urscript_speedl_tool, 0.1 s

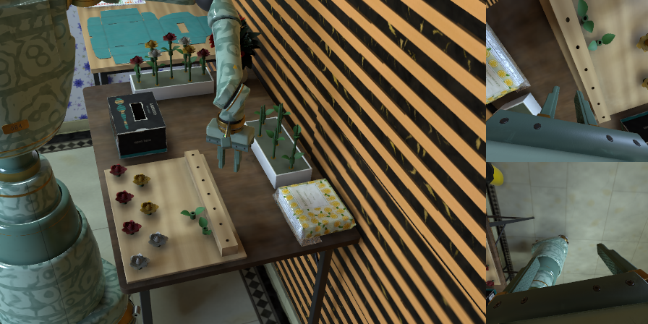R -632 757 746, 0 100 0, -83 0 -55, 110. L -1 919 1140, 0 100 1, -94 -1 33, 30. Base. Camera 1040, 2 62 78, 100 -4 0

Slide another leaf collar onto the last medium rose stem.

speedl(in_tool([0.000, 0.000, 0.000, 0.00, 0.00, 0.00]), a=5) # right
rq_move(0) # right
speedl(in_tool([0.096, 0.036, 0.049, 0.01, -0.01, 0.72]), a=5) # left
rq_move(185) # left
set_base([0.000, 0.000, 0.00])
